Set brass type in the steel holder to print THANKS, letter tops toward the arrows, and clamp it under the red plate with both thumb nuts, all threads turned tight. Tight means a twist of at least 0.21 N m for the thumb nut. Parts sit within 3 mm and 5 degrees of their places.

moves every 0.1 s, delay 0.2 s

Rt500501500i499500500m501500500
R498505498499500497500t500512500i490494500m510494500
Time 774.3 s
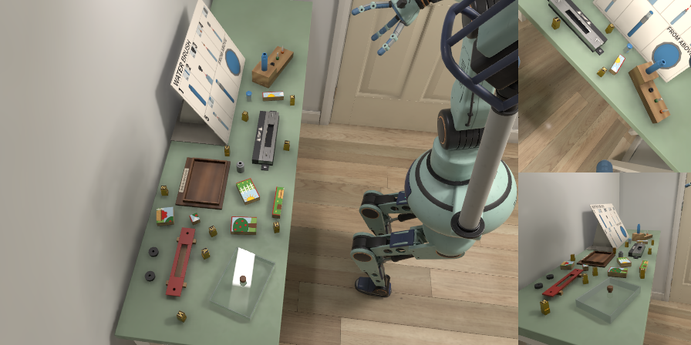C556 R584738536422560481476499597142t500418647i571541647m429541647e627670468

R495514494498499494500
R491524489498498489500t500511499i491495499m509495499
R488532485498497484500t500507499i491495499m509495499
R486538482500496479500t500506500i490495500m510495500
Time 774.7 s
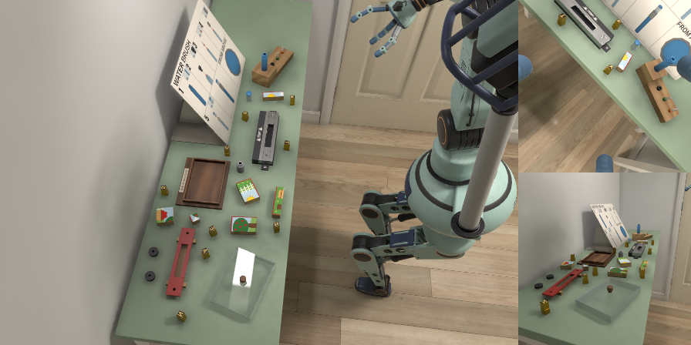C556 R582744534428566479475503597124t500430647i561535647m439535647e627670468

R486541481503495477500t500505500i490494500m510494500
R485540481506493477500t500506500i489494500m511494500
R483537482509493479500t500507500i490494500m510494500
R479532484512492483500t500508500i490494500m510494500
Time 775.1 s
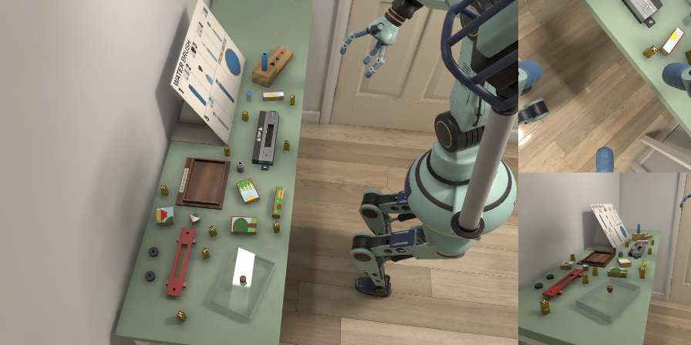C556 R577763526456586476469510595101t500438647i549529647m451529647e627669467

R475527485514490487500t500508500i490494500m510494500
R467522484515489491500t500508500i490494500m510494500
R459519482515488494500t500509500i490494500m510494500
R452516476513487497500t500510500i490494500m510494500
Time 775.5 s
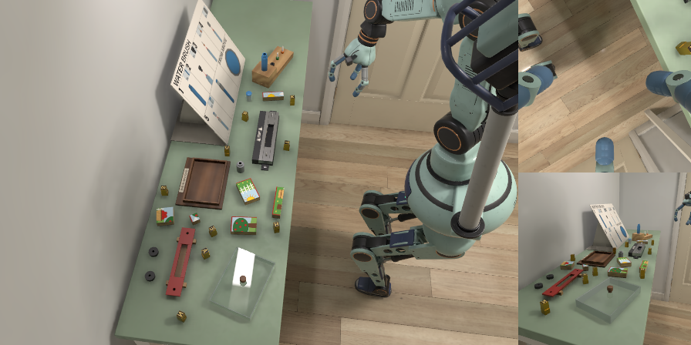C556 R566775520478597490457499590077t500447646i537522647m463522647e626670469

R448514471511486500500t500512500i495497500m505497500
R448514467508486500500t500512500i496497500m504497500
R448515463505487499500t500512500i497498500m503498500
R452518462502490497500t500503499i494497498m506497498
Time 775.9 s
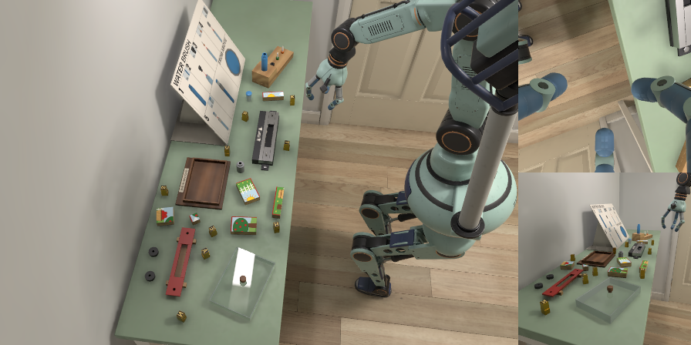C556 R544782508482598503439487578055t500461647i529517647m471517647e618672473

R457521462499491495500t500513496i480489492m520489492
R466523466498493493500t500505499i494497498m506497498
R475523472498495491500t500515496i485491494m515492494
R484519480498497492500t500497502i510506504m490506504
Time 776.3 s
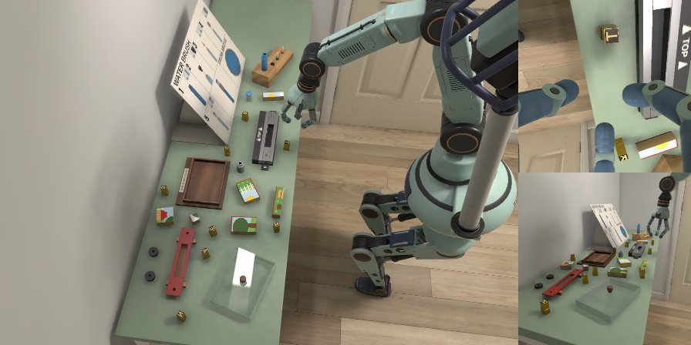C556 R526791493490599503428491569027t500473644i516509642m484509642e601679475

R490514488498499494500
R496508494499500496500t500493503
hold
Rm498501501
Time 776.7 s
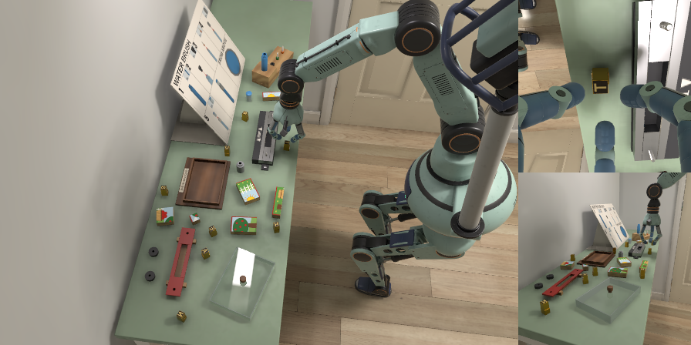C556 R521797486500600501426500567041t500471646i524514646m476514646e591685475

hold
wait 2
R500500500
hold
hold
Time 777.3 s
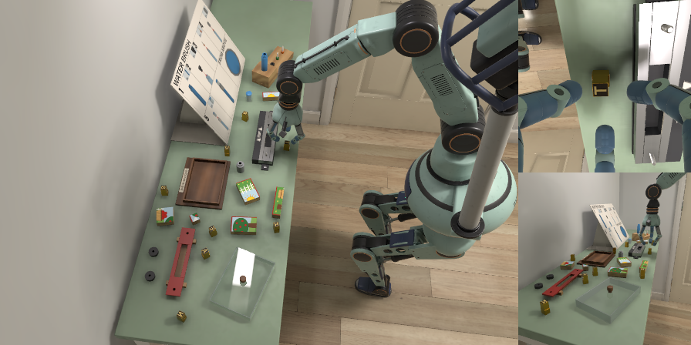C556 R521797486500600501426500567044t500470647i526515646m474515647e591685475

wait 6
R501506500499499500500t500505500i497498500m504497500
R502512501
R502515501500499500500t500505500i497498500m505497500
R501515500t500505500i497498500m505497500
R500511500t500505500i497498500m505497500
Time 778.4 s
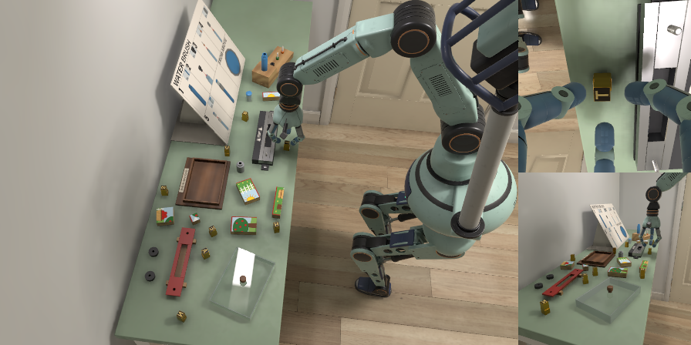C556 R522801487500600500425500567036t500475646i523513646m478513647e589686475

R500507500t500505500i497498500m505497500
Rt500505500i497498500m505497500
R500501500500499500500t500505500i497498500m505497500
Rt500505500i496498501m505497500
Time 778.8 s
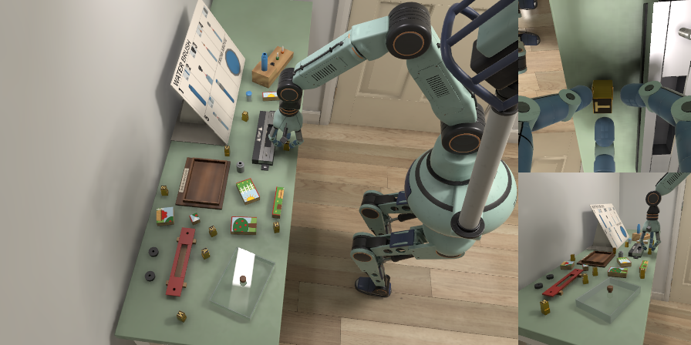C556 R522805487500600500425500566025t500481647i520511646m483510647e587687476

Rt500505500m505497500
R500500500t500505500i496498500m505497500
Rt500500499i499499500m505497500
Rt500502499i497498499m503499499
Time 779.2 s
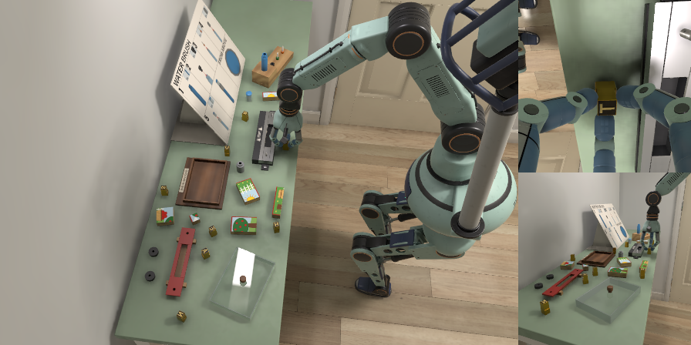C556 R522805487500600500425500566016t500486647i517510647m488507647e587687476

Rt500506497i493495496m506496495
Rt500509496i489493494m509495494
Rt500510496i488492494m510494494
hold
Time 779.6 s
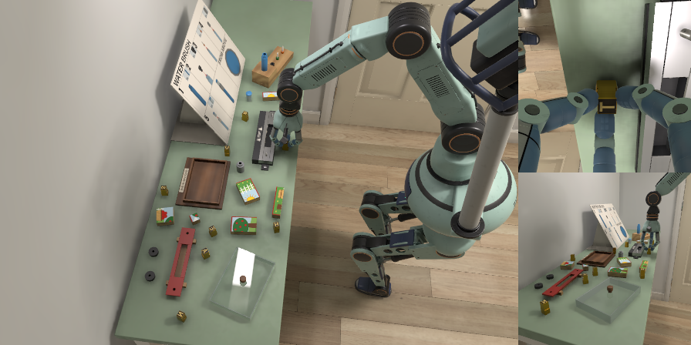C556 R522805487500600500425500566013t500486646i516509647m491505646e587687476

hold
R500491500
R500483500500499500500i489492494
R500482500500489501500
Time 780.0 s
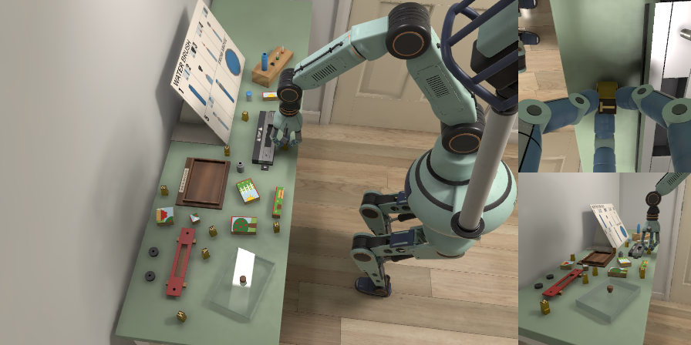C556 R522803487500600500425500566012t500487647i515509647m491505646e588687475

R499485501500478501500
R499487502501471501500
R497487503501466502500
R497487504502463502500
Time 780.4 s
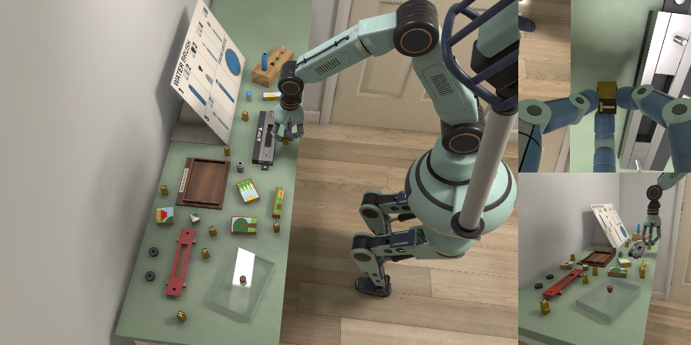C556 R521797487498600500409498542012t500487647i515509647m491505646e592684475

R496488505502462501500
R495490505502462500500
R495492506502462500500
R494493507502462500500
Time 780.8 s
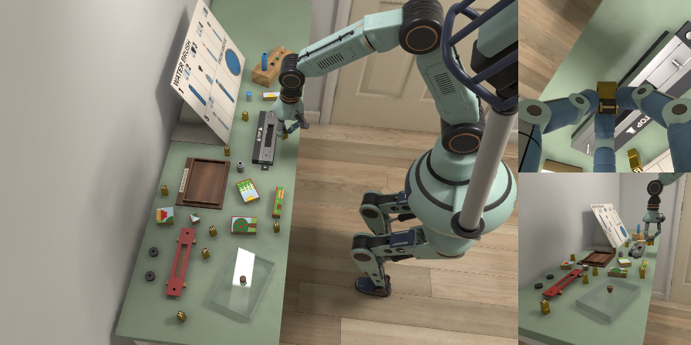C556 R520792489496600501401496488012t500487647i515509647m491505646e594683475

R494494507502462499500
R494495507502462499500
R493496507503462499500
R493497508503462499500
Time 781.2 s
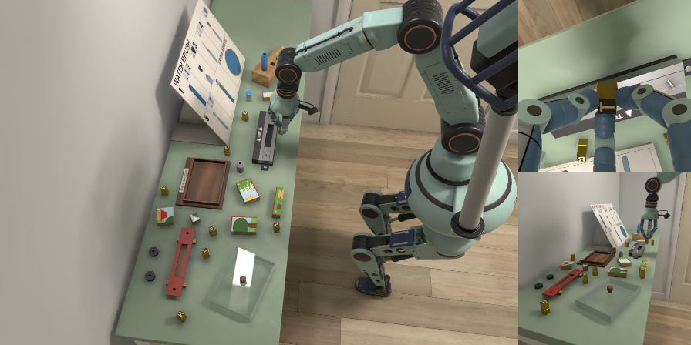C556 R517789492496600502423498436012t500487647i515509647m491505646e593683476

R493497508502462499500
R493498508502463499500i489491493m508495495
R493499508502463499500
R493501509502462499500
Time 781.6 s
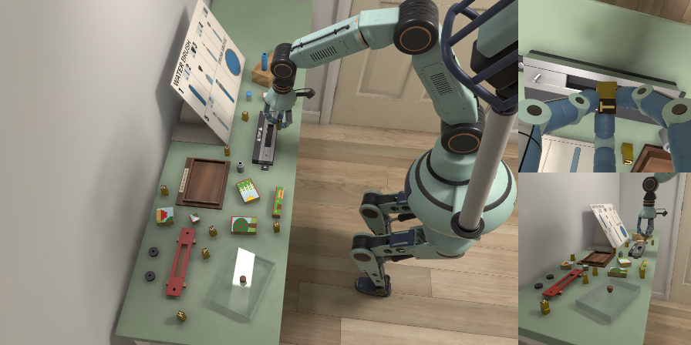C556 R514788496496600503471502404012t500487647i515509647m491505646e591685477

R493502509502462499500
R492503509502462498500
R492504509502462497500i490491494
R493507508502464497500
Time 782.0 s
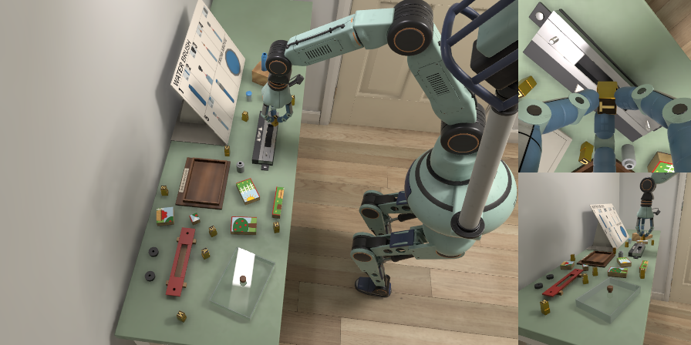C556 R511788499496600503527504404012t500487647i515509646m491505646e588688478

R494508507501466497500
R495509506501471497500
R497510504501478498500
R499511502500488499500
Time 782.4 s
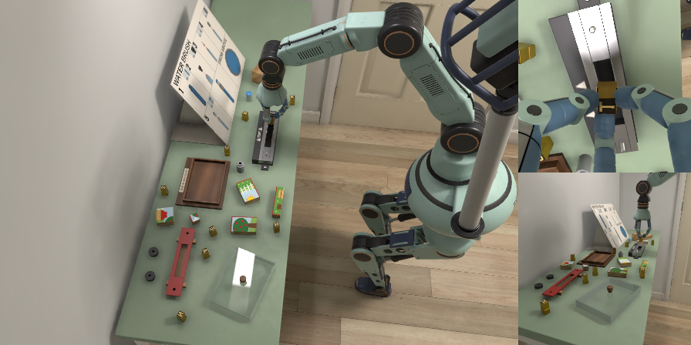C556 R508792503500600504570503429012t500487647i516509646m491505646e583691480

R500511500500496500500
R500508500
Rt501509495m507495496
hold
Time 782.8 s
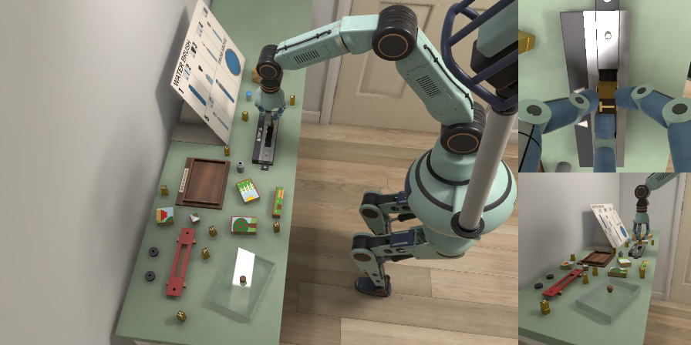C556 R508796503500600504578503437012t500487647i516509646m491505646e581693481

hold
R500500501500500501500
R501502502500501502500
R502503503500501502500
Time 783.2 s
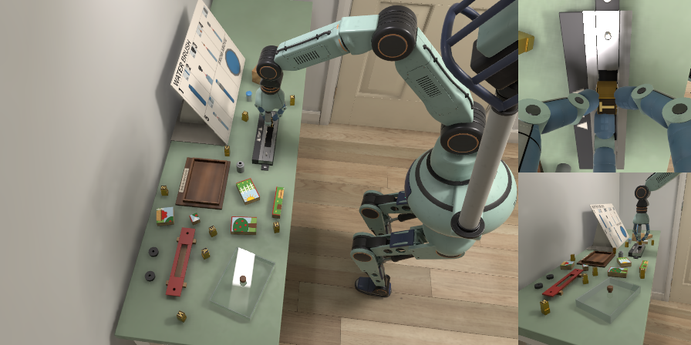C556 R508796503499600504578503437012t500487646i516509646m491505646e582693481

R503504504501501502500
R502504503
R501505501
R500506501
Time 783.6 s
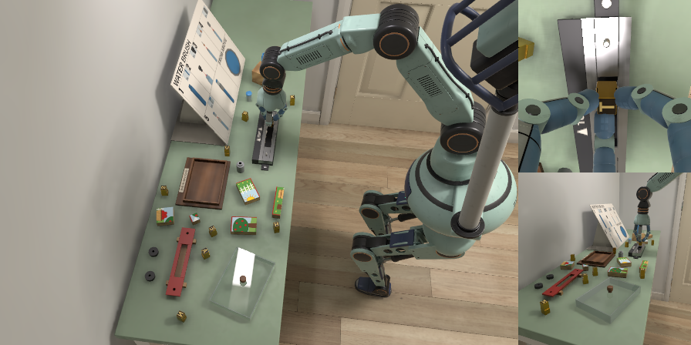C556 R509798505497600505577506436012t500487646i516509646m491505646e583692481

R500506501
R500505501
R500505501t501510495m506495496
R500506501
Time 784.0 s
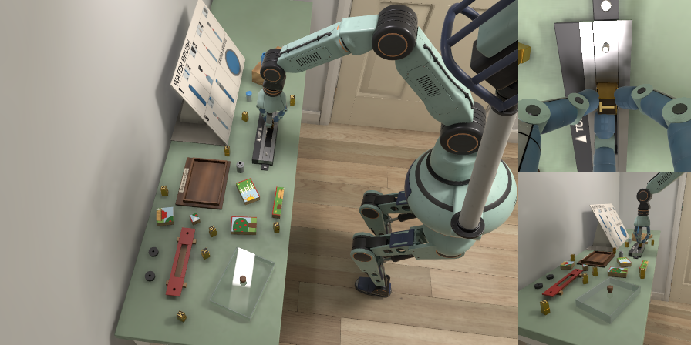C556 R509801505497600505577506436012t500487646i516509646m491505646e582693482

R500506501
R500504501
R500502501
hold
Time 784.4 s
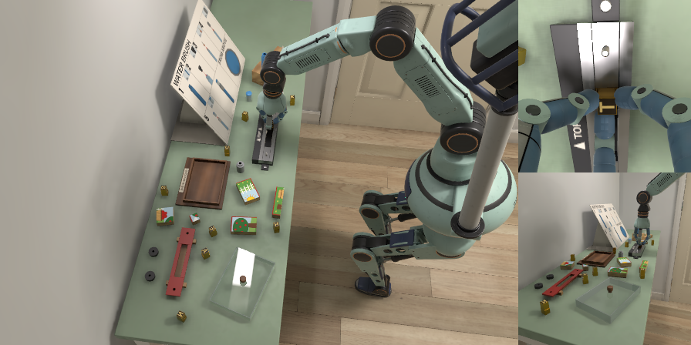C556 R509803505497600505577506436012t500487646i516509646m491505646e581694482

hold
R500500500
Rt501510495m505495497
hold
hold
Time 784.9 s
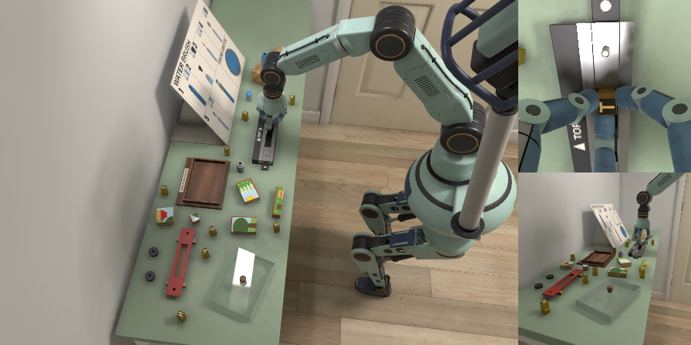C556 R509803505497600505577506436012t500487646i516509646m491505646e581694482

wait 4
Rt501507497i492493496m504497498
R500501501t500502499i497498499m501499500
Rt500499500i501501500m499500500
R500499501t500497500i503501500m497501500
R500491501t500495500i504502500m496502500
R500481499500500501500t500484500i514507500m483510500
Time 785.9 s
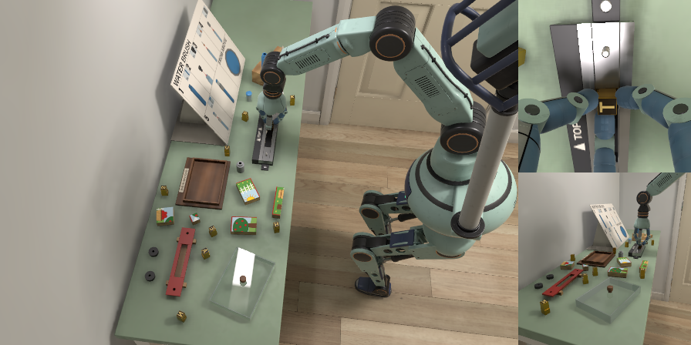C556 R509803505497600505577506436016t500485647i517510647m489506646e581694482

R501472489500501505500i510506500m486509500
R502467478501501510500t500490500i505503500m489507500
R503469467501501516500
R504476458500501520500
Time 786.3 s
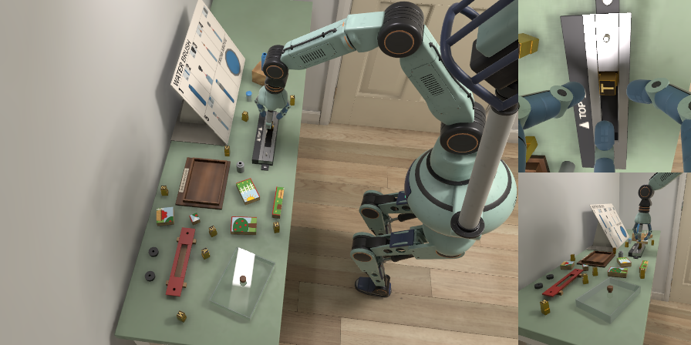C556 R509792501489599506575513435044t500470647i527515647m476514646e588687478

R504481450498501521500
R504485445496501517500
R503489440494502510500
R502493437493502504500
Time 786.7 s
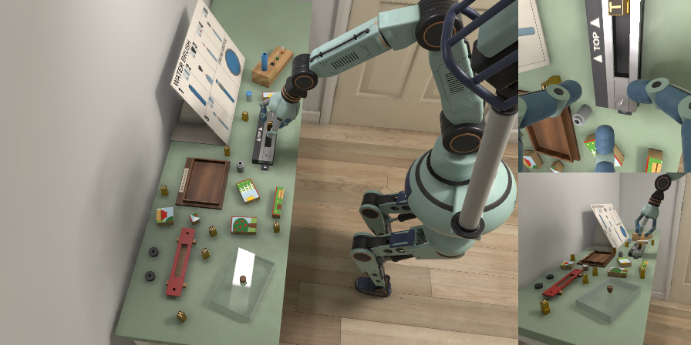C556 R509783480461592505568532434044t500470647i526515647m474515646e604677471

R502496436492501500500
R502499437492501499500
R502503436492501499500
R502506436493501497500
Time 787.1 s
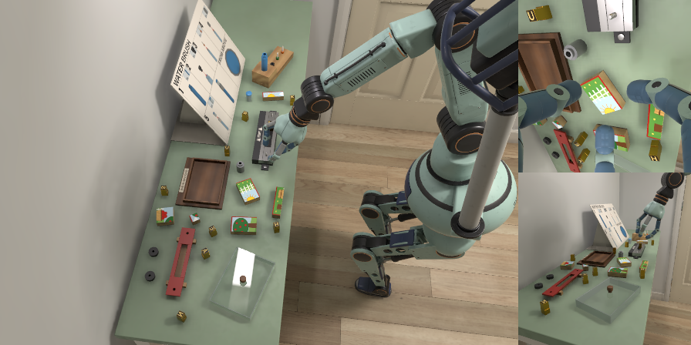C556 R510781453458591497565527429044t500470647i526515647m474515646e607675466

R501509441496501490500
R500512445499501483500
R499514454502502479500
R499515462504501479500
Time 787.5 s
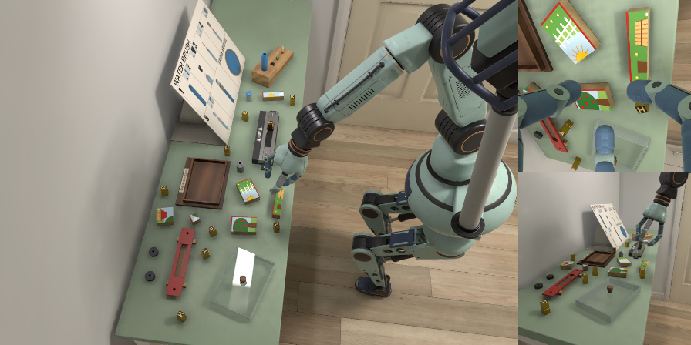C556 R511784427471595493566515426044t500470647i526515647m474515646e598680458

R500519470504501483500
R500522475504501487500
R500519485502500492500
R500515493500500496500
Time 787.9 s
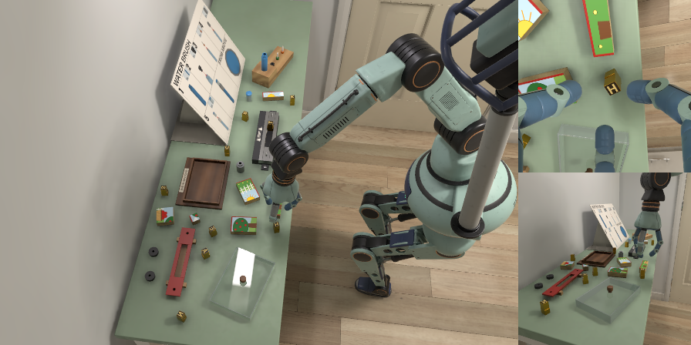C556 R511792413496600500566502425044t500470647i526515647m474515646e583691447

R500508499
R500503500500500500500
hold
hold
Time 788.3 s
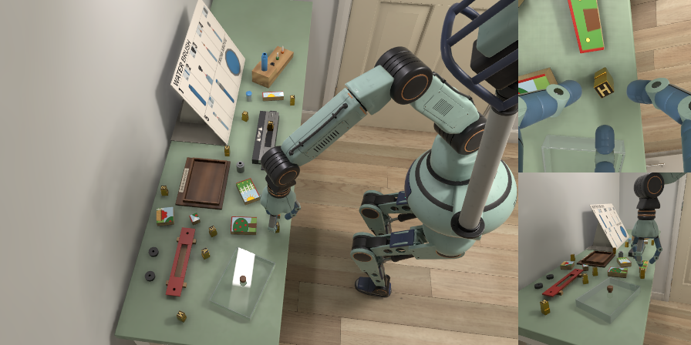C556 R511796411500600500566500425044t500470647i526515647m474515646e580694446

R501506500t500505500i495497500m504498500
R502513500500499500500
R501517500t500505500m504498500
R501516500t500505500i495497500m504498500
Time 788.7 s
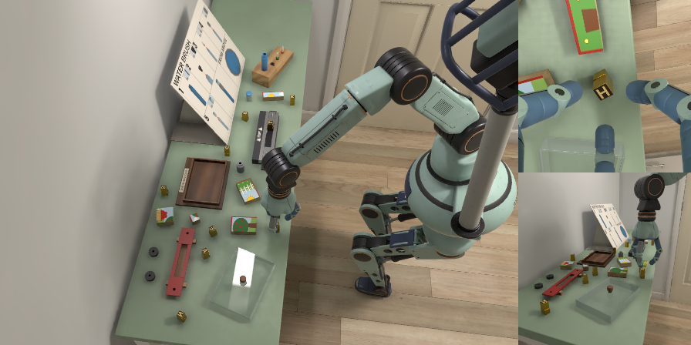C556 R512799411500600500567500425038t500473647i523513647m476514646e579695445

R501512500t500505500i495497500m504498500
R501508500t500505500i495497500m504498500
R500504500t500505500i495497500m504497500
Rt500505500i495497500m504497500
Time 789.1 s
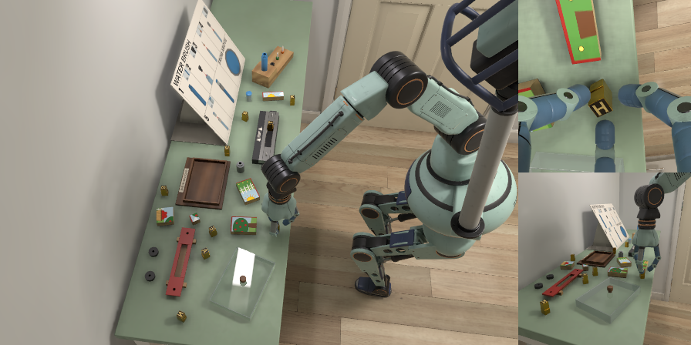C556 R512804411500600500567500426027t500479647i518510647m481512646e578697445

Rt500505500i495497500m504497500
Rt500505500i495497500m504498500
Rt500501500i495497500m504498500
Rt500499500i495497500m499500500
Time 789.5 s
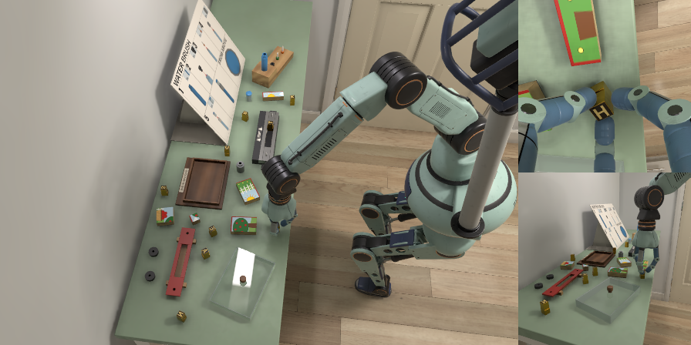C556 R512805411500600500567500426016t500484647i512507647m484509647e577697445

Ri494497499
Rt500505498i496498498m504497498
Rt500509497i493496495m510494496
Ri494497495
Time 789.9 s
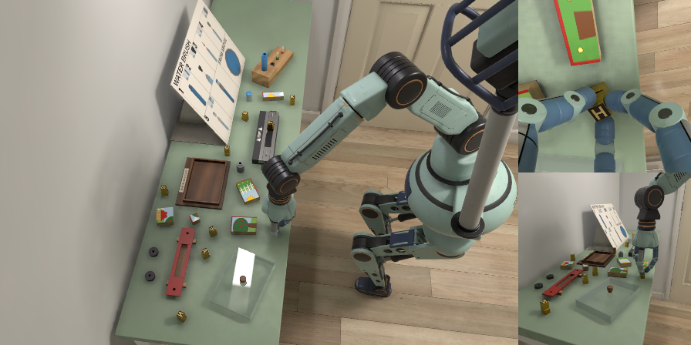C556 R512804411500600500567500426013t500483647i507504647m484509647e577697445

Rm509494496
hold
R500498500t500507497
R500491500m509493495
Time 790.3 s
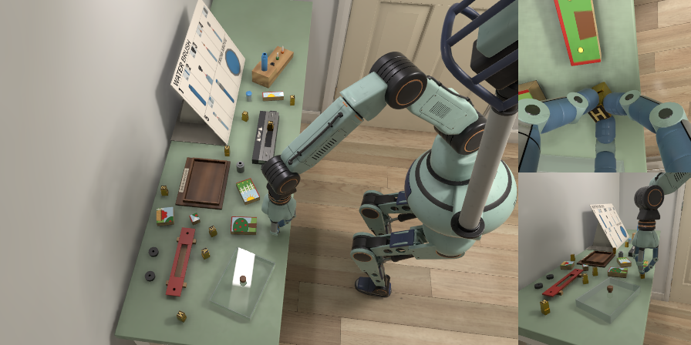C556 R512805411500600500567500426010t500486647i507504645m486509647e577697445

R500481501500501501500i494497497
R500472507499507505500
R500468514497512508500t500508496i493496496m510493494
R501471522494515512500t500509496i492496496m511492494
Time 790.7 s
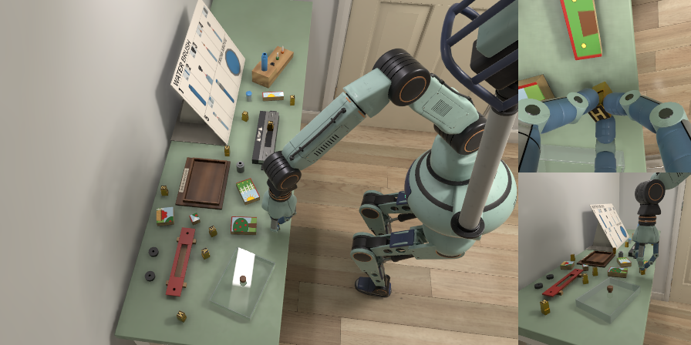C556 R512797412497600500563502423010t500486647i507504645m486509647e581693447

R501476529493518516500i492495495
R500481534492519518500
R500484536491521517500i492496495
R500487544490525512500
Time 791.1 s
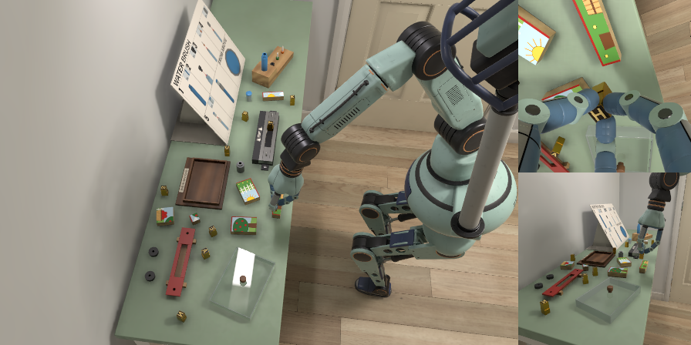C556 R511787424474596493541505409010t500486647i506504645m486509647e595681457

R499488551490530507500
R497491555490534502500
R497494557490535500500
R497497558490535499500
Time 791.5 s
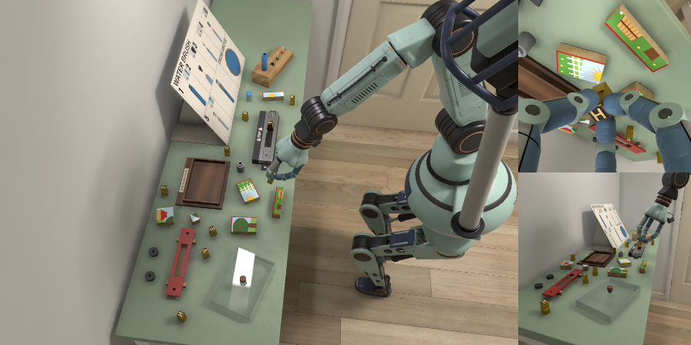C556 R511781445459591494498493400010t500486647i506504645m486509647e606676464

R497499558491535499500
R497502558492535498500
R497506556493534495500
R497508549496529490500t500509495i493497496m511491493
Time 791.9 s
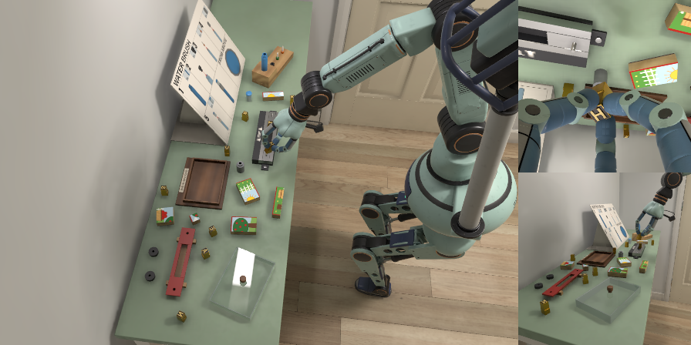C556 R510781470459591502448479417010t500486647i506504645m486509647e607676469

R497509541499524486500
R496512536500520484500
R496516533501518484500
R497521526501516488500
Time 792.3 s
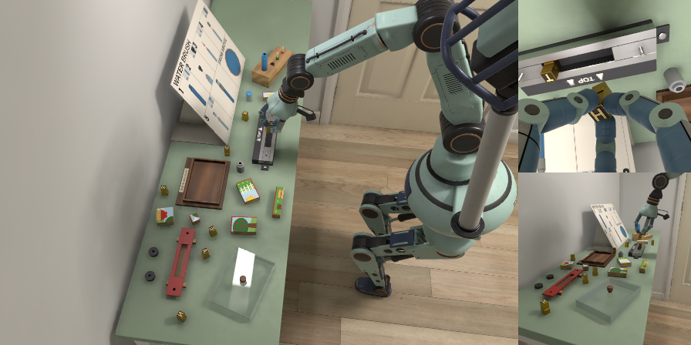C556 R509785490480597510418488444010t500486646i506504645m486509646e596681473

R498525519501514493500
R500522510501508497500
R500516503
R500508499
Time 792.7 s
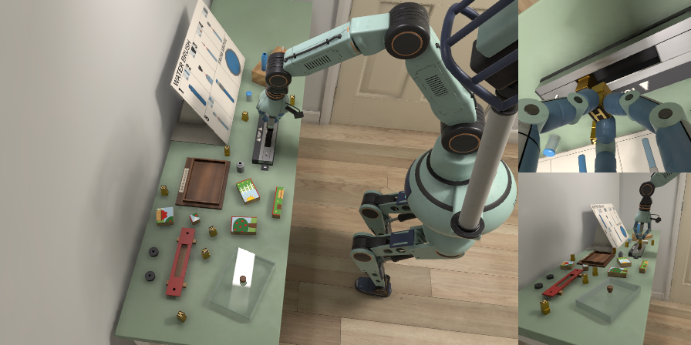C556 R509795499494599513408500461010t500486646i506504645m486509646e586689477

hold
R500500500
hold
hold
R500501501500501498500
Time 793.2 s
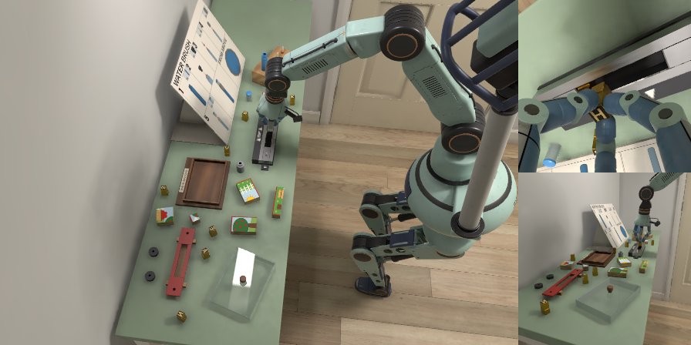C556 R509797499494599513408500461010t500486646i506504645m486509646e585690477

R500503503500502496500
R499505504500503495500
R499505503t501509496i494497497m511490493
R500505501
